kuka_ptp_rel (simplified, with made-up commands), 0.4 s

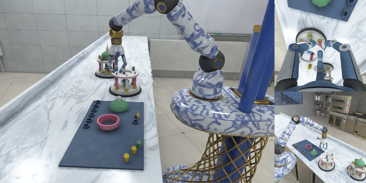R joints -15 40 -53 92 34 64 -27, 523 -182 176, 1 -3 -100, 95 -32 2, 29, tips 0 -22 147, 19 11 146, -20 11 147. Torso joints 581. Base. Camera 389 849 509, 1 -91 -41, -100 -2 2

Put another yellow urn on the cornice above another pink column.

PTP_REL {A1 -13.92, A2 -4.32, A3 -0.82, A4 10.38, A5 -1.30, A6 -5.86, A7 8.40}
GRIP(29.1)
